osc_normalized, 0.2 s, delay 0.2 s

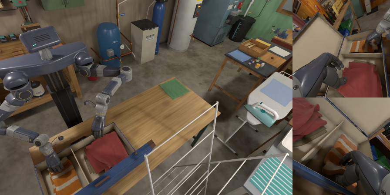R 433 -236 43, 0 0 -100, 100 -1 0, 36, tips 16 23 124, 21 72 125, 5 76 124, -12 70 121, -27 72 109. L 504 58 301, 0 0 -100, -64 77 0, 29, tips 15 -24 124, 21 -69 126, 4 -69 126, -13 -70 122, -28 -71 110. Base. Camera 1067 -87 1235, -49 47 -73, 62 78 9

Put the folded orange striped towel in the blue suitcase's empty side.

[0.000, 0.000, 0.000, 0.000, 0.000, 0.000, 0.97, -0.004, -0.005, 0.003, 0.000, -0.015, -0.004, 0.002, -0.010, -0.002, 0.001, -0.018, -0.001, 0.000, -0.015, 0.000, 0.000, 0.000, 0.000, 0.000, 0.000, 0.000, 0.39, 0.000, 0.000, 0.000, 0.000, 0.000, 0.000, 0.000, 0.000, 0.000, 0.000, 0.000, 0.000, 0.000, 0.000, 0.000, 0.000, 0.000, 0.000]
